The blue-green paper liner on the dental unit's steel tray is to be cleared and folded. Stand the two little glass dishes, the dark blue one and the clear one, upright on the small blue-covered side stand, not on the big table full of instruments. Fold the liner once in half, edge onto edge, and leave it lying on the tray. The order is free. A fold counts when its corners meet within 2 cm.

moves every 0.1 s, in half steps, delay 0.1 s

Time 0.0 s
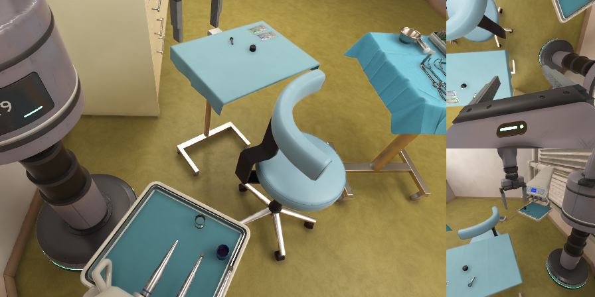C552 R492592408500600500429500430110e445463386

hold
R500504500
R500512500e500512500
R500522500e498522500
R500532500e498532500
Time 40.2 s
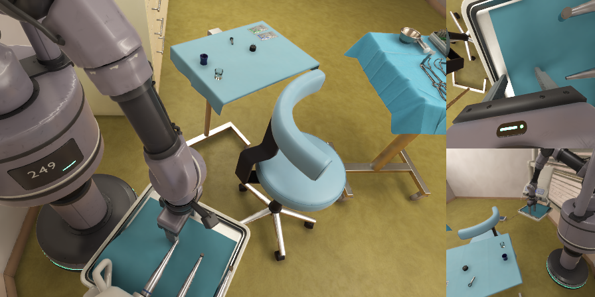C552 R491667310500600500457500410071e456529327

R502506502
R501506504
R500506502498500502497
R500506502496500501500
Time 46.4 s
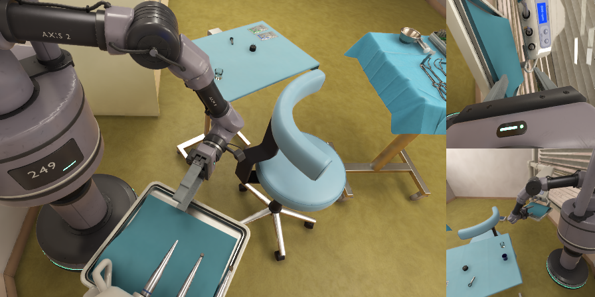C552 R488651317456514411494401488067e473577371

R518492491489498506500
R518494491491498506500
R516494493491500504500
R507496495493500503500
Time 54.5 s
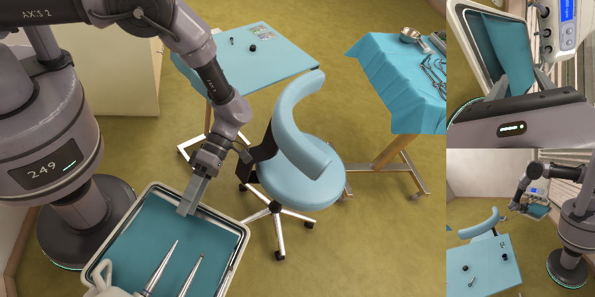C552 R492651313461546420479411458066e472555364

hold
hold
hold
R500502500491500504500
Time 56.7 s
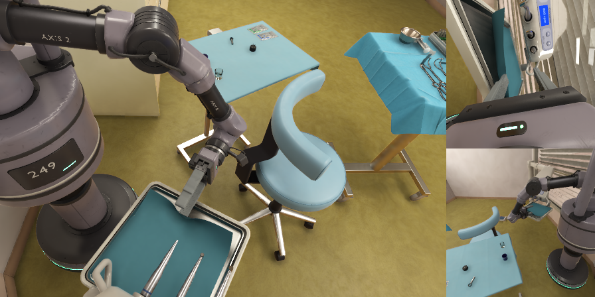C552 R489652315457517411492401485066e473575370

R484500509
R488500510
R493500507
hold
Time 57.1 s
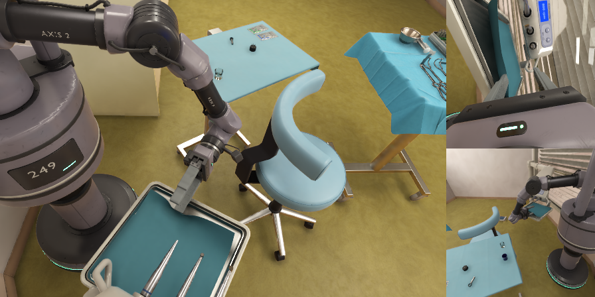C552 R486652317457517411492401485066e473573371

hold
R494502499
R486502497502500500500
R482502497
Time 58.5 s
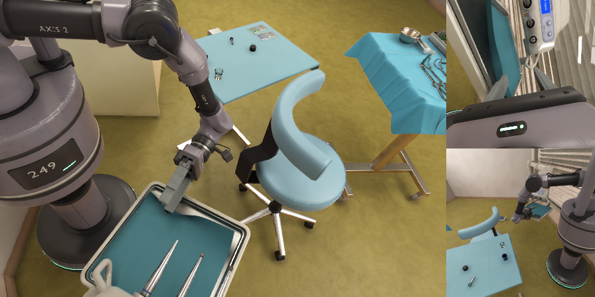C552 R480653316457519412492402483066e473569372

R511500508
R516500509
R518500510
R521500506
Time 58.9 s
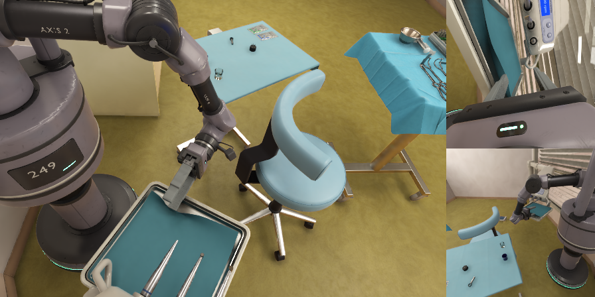C552 R483653319457519412492402483066e473571373

R522502502
R519502498
R518500493
R518500491
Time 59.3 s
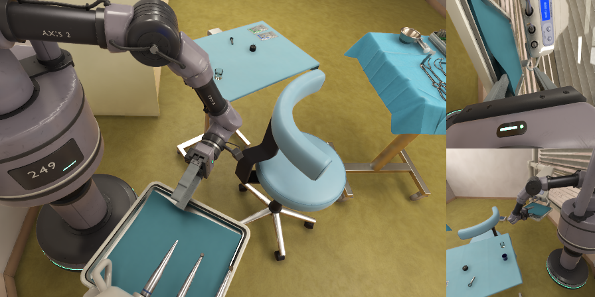C552 R487653318457519412492402483066e473574372

R518500493
R511500496
hold
hold
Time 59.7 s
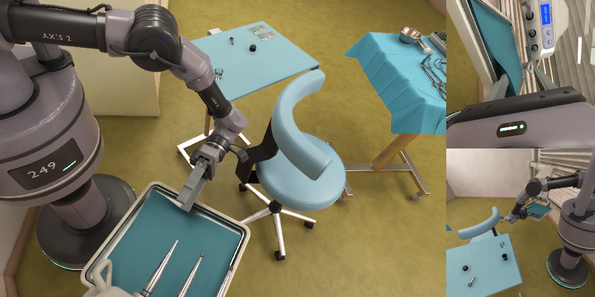C552 R490653317457519412492402483066e473576371

R506500499
R513500498
R515502497
R515500497
R513500494
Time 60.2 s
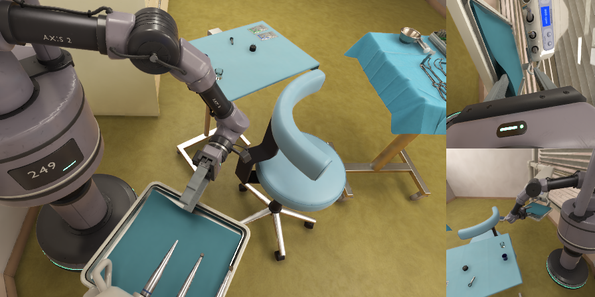C552 R493653317457519412492402483066e473578370

R511500494
R507500495
R504500499
hold
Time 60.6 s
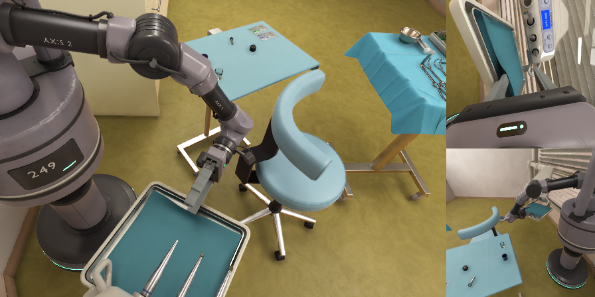C552 R495653316457519412492402483066e472580370

hold
hold
hold
R491498502494502489500
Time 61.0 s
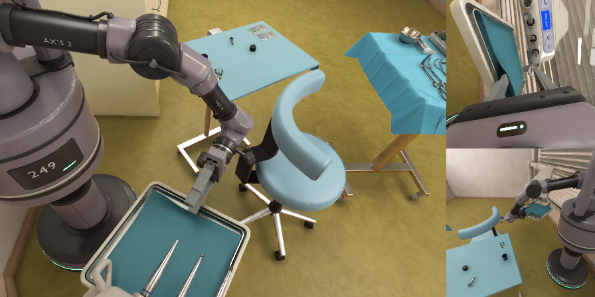C552 R495653316457519412492402483066e472580370

R483496505489506475500
R479498504487506473500
R477500504487506473500
R476498506487506473500
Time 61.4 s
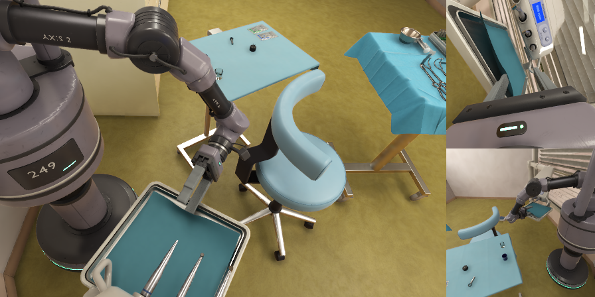C552 R490653317458519411472404493066e473576371

R474498507487506475500
R476500507493504484500
R480500508
R482500509
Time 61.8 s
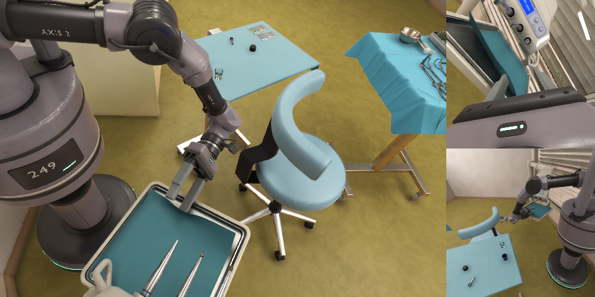C552 R485653318458519411460408500066e473572372

R484500509
hold
hold
hold
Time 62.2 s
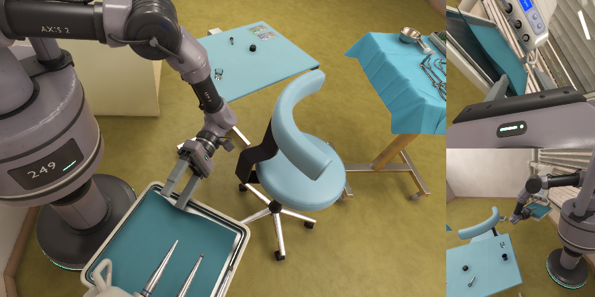C552 R483653320457519412460408499066e473571373

hold
R500498498498486500500
R502500498498470500500
R504500501500464500500
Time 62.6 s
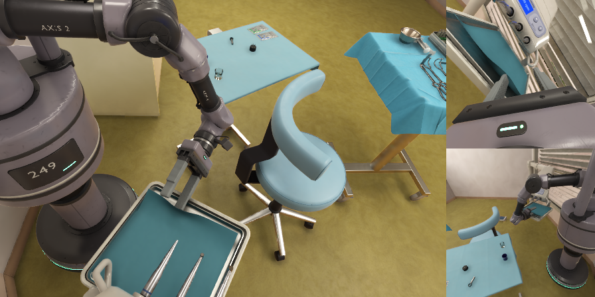C552 R483652319467518407460408496066e472568376

R506500499502464500500
R508500500502464502500
R510500502501464504500
R513500505500466510500
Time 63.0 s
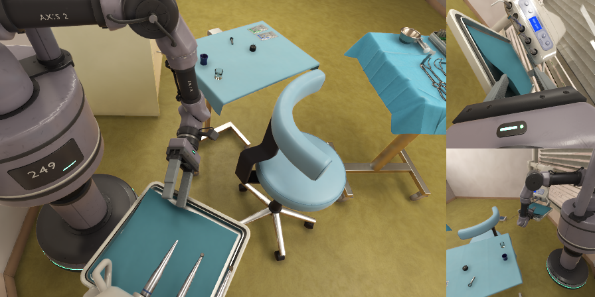C552 R485652319494519402465408484066e470562381

R514500503501470515500
R508500502500482510500
hold
hold
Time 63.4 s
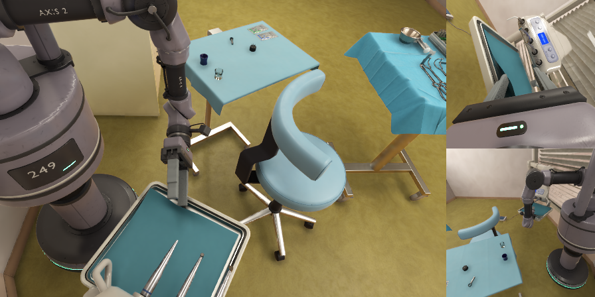C552 R487652320507519402474405480066e470561383

R500500500
hold
R501500504500500508500
R503502507499498514500
R498502510499496516500
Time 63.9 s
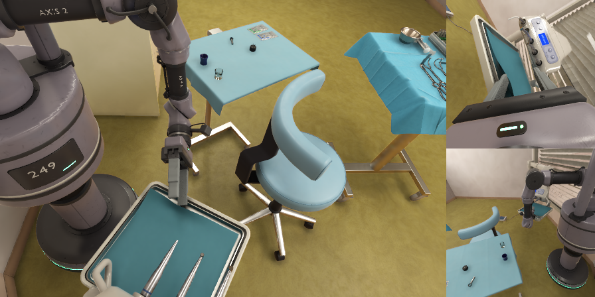C552 R487653321507519402479404480066e470561384

R494500511498496518500
R490500510499498514500
R486502507500498510500
R482500507
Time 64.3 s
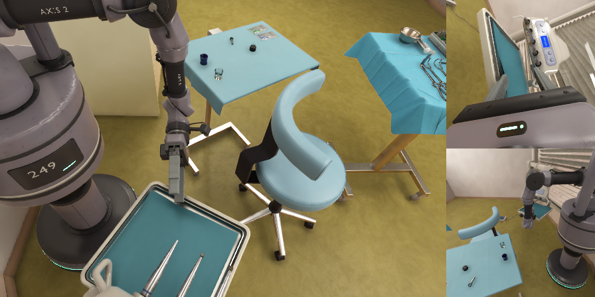C552 R485653323507519402491402480066e469561386

R481500504
R487500502
hold
hold
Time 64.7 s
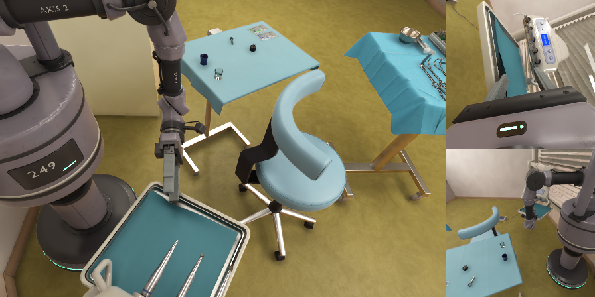C552 R482653323507519402491402480066e468561387

hold
R503498496500512510500
R503498495500522520500
R504498493502524523500
R504498493502524523500
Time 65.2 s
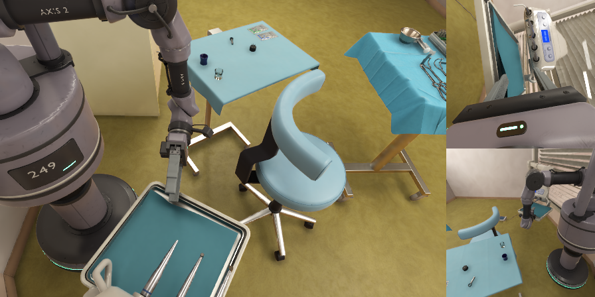C552 R483652322492519402500402480066e470562384

R504498491504524523500
R506500491504522523500
R504500491506522524500
R502500490507522524500
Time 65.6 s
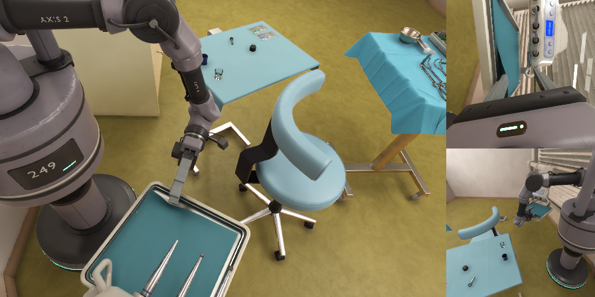C552 R484652321471519406514404476066e472566377

R502500490508522522500
R502502492508524520500
R502500492509526518500
R502500492507526516500
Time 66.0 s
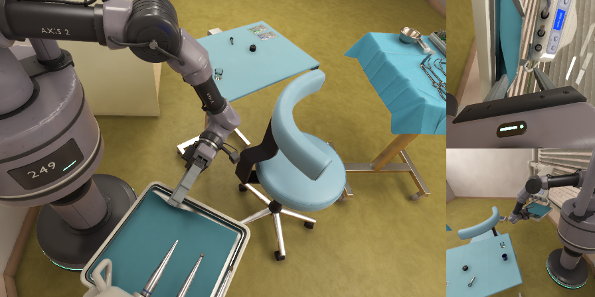C552 R484652319451519415524409465066e473574370

R501502496504528509500
R498502500501528504500
R496502499500518502500
R498500500500506500500
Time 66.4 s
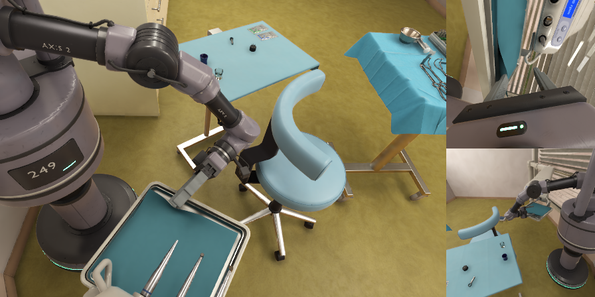C552 R484652318435519427520411459066e473583365

hold
R500500500
hold
hold
R497500504490504488500
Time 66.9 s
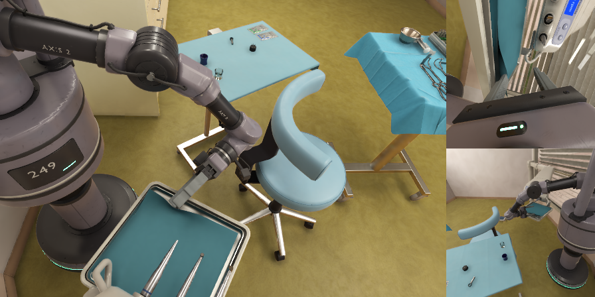C552 R484652318435519427520411459066e473583365

R495500507478506477500
R494500509476506475500
R494502511477506473500
R494502509477506473500
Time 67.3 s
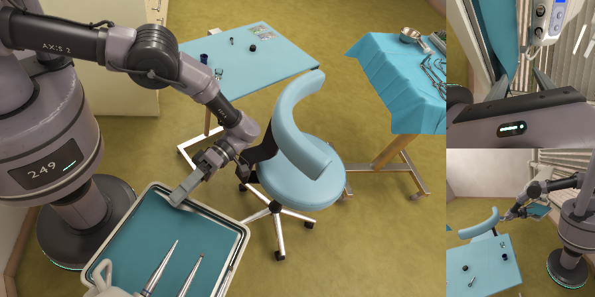C552 R483653320435519427501403475066e473582366

R492502509476504475500
R493500507476502475500
R493498507479502473500
R491498504479500473500
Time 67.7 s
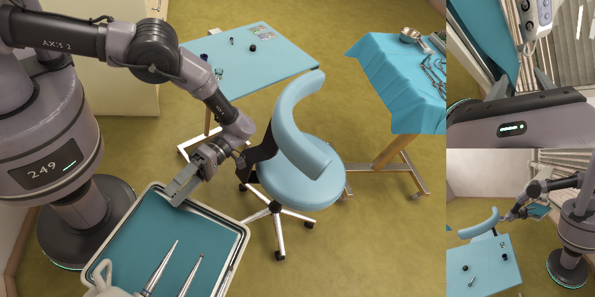C552 R481653322437519425480402492066e473579368

R491498502479498473500
R491498502479496471500
R492500500481494472500
R492500500483492474500
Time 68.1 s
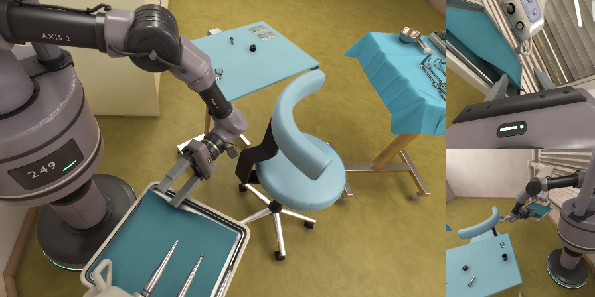C552 R479653322444519420460409507066e473574371

R494500499483490474500
R492502498487486475500
R493502496488480477500
R495500493489476482500
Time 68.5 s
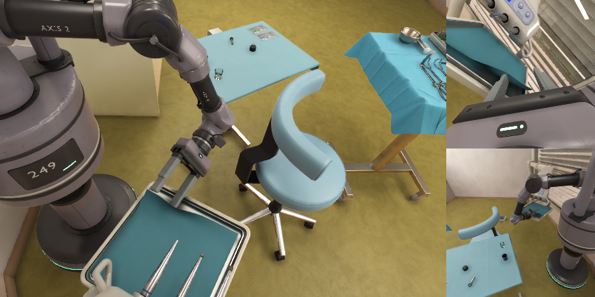C552 R477653321457519412442419511066e472568375

R495500493495474485500
R497500493498470489500
R499500494497466493500
R501500494498464498500
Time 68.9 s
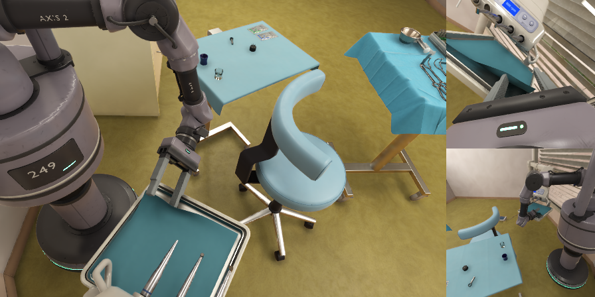C552 R477653320480519404434425499066e471563380

R503500496500464500500
R503500496500466500500
R504500499500466502500
R506500499501464504500
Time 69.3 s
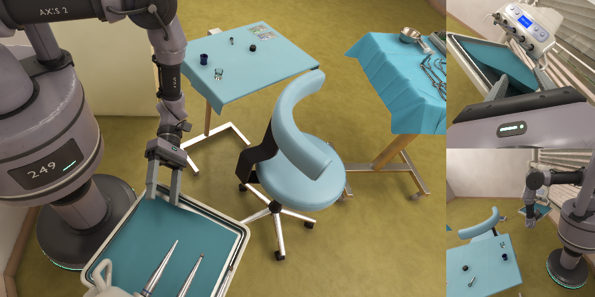C552 R478653319507518402437425481066e469561385

R508500502501464506500
R506500501499478506500
hold
hold
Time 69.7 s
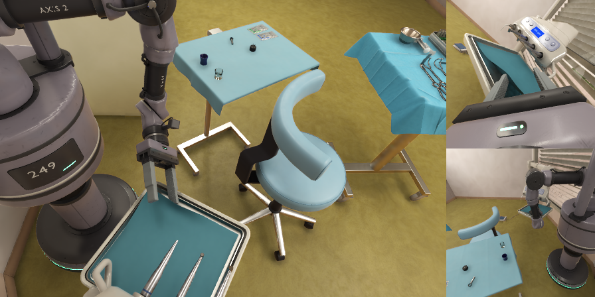C552 R479653319523519405444422471066e469560386

hold
R504498501497498514500
R510496502492494529500
R512496502491492535500
